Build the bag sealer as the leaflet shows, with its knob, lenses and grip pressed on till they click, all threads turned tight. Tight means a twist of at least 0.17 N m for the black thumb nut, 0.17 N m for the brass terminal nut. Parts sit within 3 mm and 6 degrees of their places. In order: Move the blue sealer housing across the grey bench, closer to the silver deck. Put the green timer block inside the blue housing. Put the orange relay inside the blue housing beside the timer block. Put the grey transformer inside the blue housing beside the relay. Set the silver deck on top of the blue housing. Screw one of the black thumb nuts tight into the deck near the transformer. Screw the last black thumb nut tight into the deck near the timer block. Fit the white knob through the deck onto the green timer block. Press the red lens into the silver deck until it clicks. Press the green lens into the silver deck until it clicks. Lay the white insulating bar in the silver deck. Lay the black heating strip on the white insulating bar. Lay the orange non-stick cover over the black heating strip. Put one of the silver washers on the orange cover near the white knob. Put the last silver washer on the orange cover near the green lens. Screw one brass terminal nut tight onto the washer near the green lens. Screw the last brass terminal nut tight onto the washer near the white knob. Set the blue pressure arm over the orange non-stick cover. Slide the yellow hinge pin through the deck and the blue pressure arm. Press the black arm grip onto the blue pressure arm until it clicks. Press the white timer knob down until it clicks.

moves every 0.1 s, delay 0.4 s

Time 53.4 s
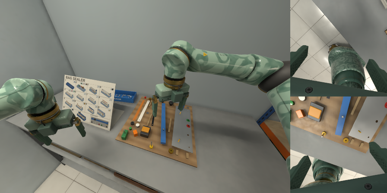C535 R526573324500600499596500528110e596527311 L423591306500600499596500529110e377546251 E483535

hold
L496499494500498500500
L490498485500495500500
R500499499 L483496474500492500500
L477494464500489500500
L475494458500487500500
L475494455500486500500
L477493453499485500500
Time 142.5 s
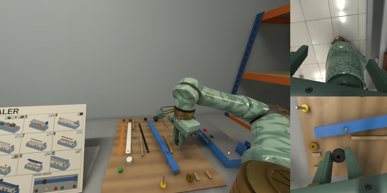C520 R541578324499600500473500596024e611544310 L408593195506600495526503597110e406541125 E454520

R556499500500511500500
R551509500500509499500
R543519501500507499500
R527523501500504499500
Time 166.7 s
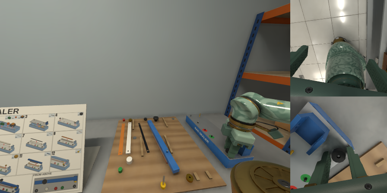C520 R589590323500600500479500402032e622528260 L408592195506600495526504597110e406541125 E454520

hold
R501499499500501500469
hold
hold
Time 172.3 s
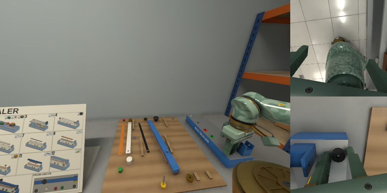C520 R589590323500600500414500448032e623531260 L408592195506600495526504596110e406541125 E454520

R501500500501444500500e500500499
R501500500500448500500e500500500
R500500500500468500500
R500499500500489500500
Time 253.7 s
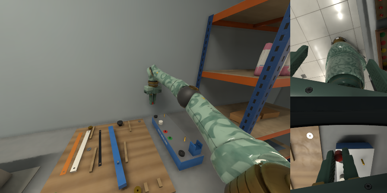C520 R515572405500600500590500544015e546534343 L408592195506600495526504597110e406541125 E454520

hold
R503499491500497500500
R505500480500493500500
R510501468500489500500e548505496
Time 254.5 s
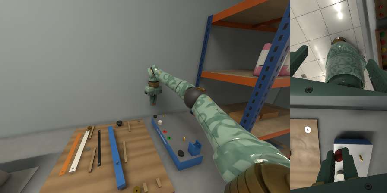C520 R517572398500600501585499553015e559536342 L408592195506600495526504597110e406541125 E454520

R512502455499483500500
R512503456499483500500
R511507459499484500500
R509518467499489500500
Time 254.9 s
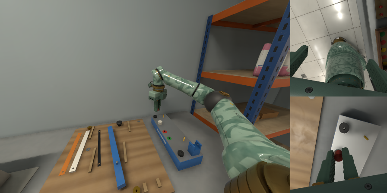C520 R522573378500600501569499572015e578539337 L408592195506600495526504597110e406541125 E454520

R506528476499494500500
R503528487
R501521496
R501511499
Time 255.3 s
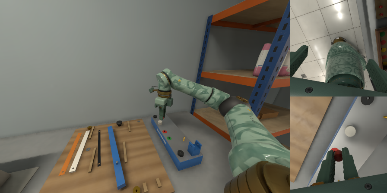C520 R526577361500600501552499585015e589543332 L408592195506600495526503597110e406541125 E454520

hold
hold
R500499500
R501500500
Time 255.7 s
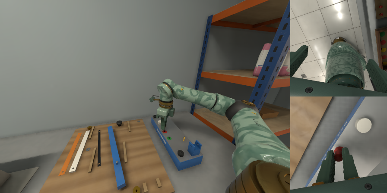C520 R527586358500600500550500586015e592545329 L408592195506600495526504596110e406541125 E454520

R504503498
R506505497
R504505498
R502505499
R501504500
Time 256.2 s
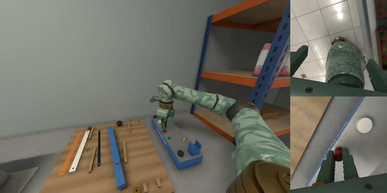C520 R528587358500600500550500586015e593545329 L408592195506600495526504597110e406541125 E454520

R500504500
R500504500
R500504500
hold
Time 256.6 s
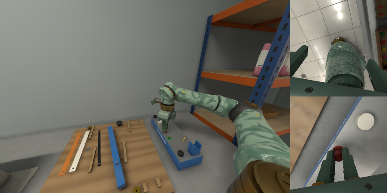C520 R529589357500600500550500586015e594546328 L408592195506600495526504597110e406541125 E454520

R501500499
hold
hold
R500503500
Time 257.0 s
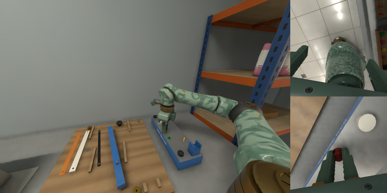C520 R529591357500600500550500586015e594546328 L408592195506600495526504596110e406541125 E454520

R500506500
R500509500
R501512500
R501512500
hold
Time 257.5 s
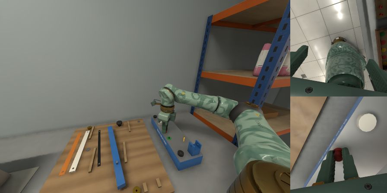C520 R529591358500600501550500586015e594546328 L408592195506600495526503597110e406541126 E454520

hold
R501508500
R501504500
R501501500
R501498500
R501497500
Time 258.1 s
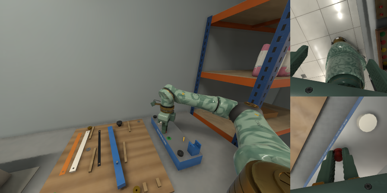C520 R529592358500600501550500586015e594546329 L408592195506600495526503597110e406541126 E454520

hold
hold
R501497500500500500510
R501497500500500499509
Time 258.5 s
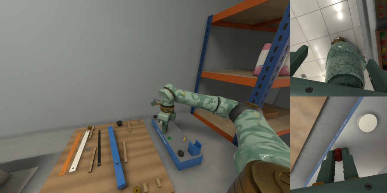C520 R529591357500600500550500586015e594546328 L408592195506600495526504597110e406540125 E454520

hold
hold
R500494499
R500484499
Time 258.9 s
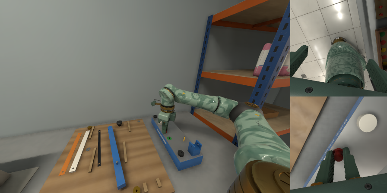C520 R529591357500600500550501586025e594546328 L408592195506600495526504597110e406541125 E454520

R497472497
R492462494500499500500
R481467487500495500500
R467482479500490500500
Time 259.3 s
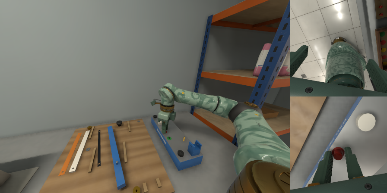C520 R529589357500600500550500586024e593546328 L408592195506600495526504597110e406541125 E454520

R458495473500487500500
R455501471500486500500e466493516
R455502471500486500503
R456503471500485501500
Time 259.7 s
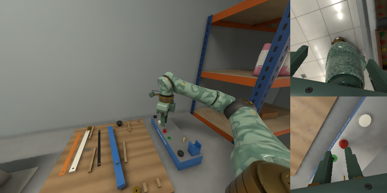C520 R523575353500600500546500589024e586543333 L408592195506600495526504597110e406541125 E454520

R456506471499484501500
R455507471499484500500
R455506472500484500500
R455506472500484501500
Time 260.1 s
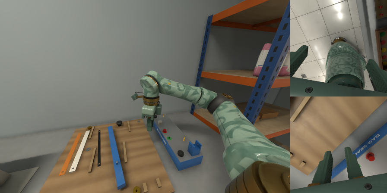C520 R503576341501600501526499596027e570540340 L408592195506600495526504596110e406541125 E454520

R456506471499484501500
R456506471500484501500
R456507472500484501500
R455507472500484501500
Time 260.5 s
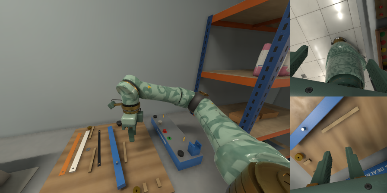C520 R484578329501600500502500600027e549540343 L408592195506600495526504596110e406541125 E454520

R455507471500484501503
R455506471500483501500
R456506472500483501500
R456506472500484501500
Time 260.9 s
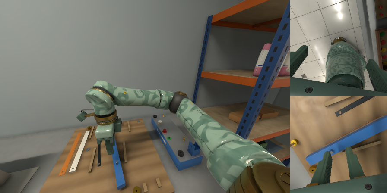C520 R465581318501600500478500598027e528540341 L408592195506600495526504596110e406541125 E454520

R457508472500485501500
R459511474500487501500
R469516480500492501500
R482520490500496501500
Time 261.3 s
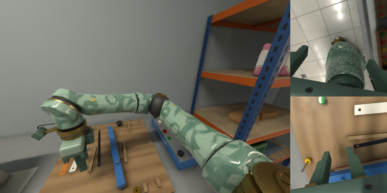C520 R445584305501600500455500589030e507540333 L408592195506600495526504596110e406541125 E454520

R493516497
R499508499
R500502500
hold
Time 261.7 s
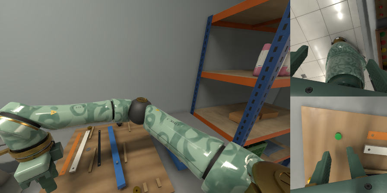C520 R430589296501600500441500581030e495542324 L408592195506600495526504596110e406541125 E454520

hold
R500507500
R499516500
R499520500
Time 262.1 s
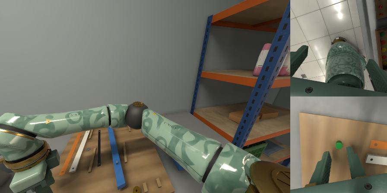C520 R429593295500600500441500581030e495544324 L408592195506600495526503596110e406541125 E454520

R499519500
R500515499
R500510499
R500505500
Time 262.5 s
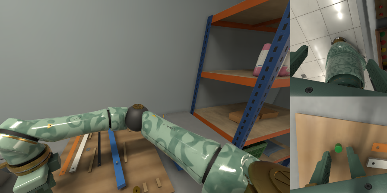C520 R428598296500600500441500581030e495547324 L408592195506600495526504596110e406541125 E454520

hold
hold
R501499500500500500470
hold
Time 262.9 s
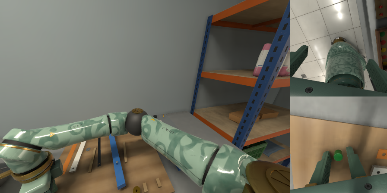C520 R428603295500600500441500581030e494551323 L408592195506600495526504597110e406541125 E454520

hold
hold
R500499499
R500494499
R500488500
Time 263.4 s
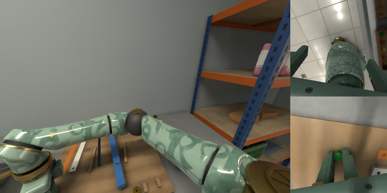C520 R428603296500600500441500581015e495551323 L408592195506600495526504597110e406541125 E454520

R501480500
R501474499
R501470499
R500470500
R501477500
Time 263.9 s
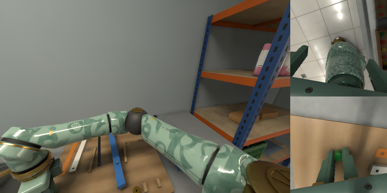C520 R428600296500600500441500581015e494547323 L408592195506600495526504597110e406541125 E454520

R501484499
hold
R500497500
hold
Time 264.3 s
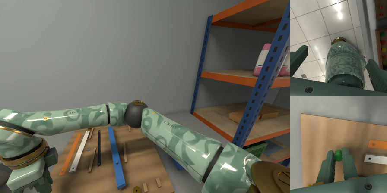C520 R428588296500600500441500581015e494540323 L408592195506600495526504597110e406541125 E454520

hold
R509498504500497500500
R519497508500493500500
R530496514500488500500
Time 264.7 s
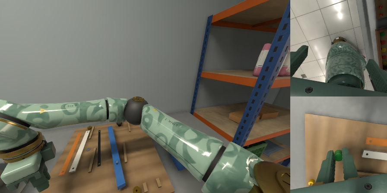C520 R428585295500600500441500581015e494538323 L408592195506600495526504596110e406541125 E454520

R537495517500484500500
R541495519500483499500
R543495520500482499500
R543494521500482499500
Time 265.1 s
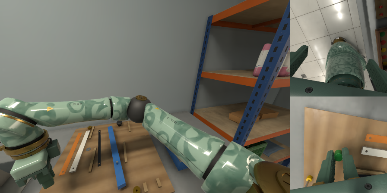C520 R434584298500600500435500576015e501538328 L408592195506600495526503596110e406541125 E454520

R544494521500482499500
R544494520500482499500
R544494520500482500500
R544494520500482500500
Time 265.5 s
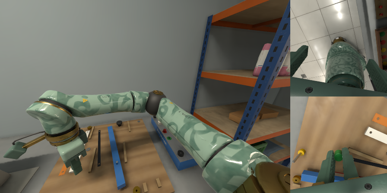C520 R451582306499600500418500557015e518536337 L408592195506600495526503597110e406541125 E454520

R543495521500482499500
R543494521501482499500
R544494520501482499500
R544494520500482499500
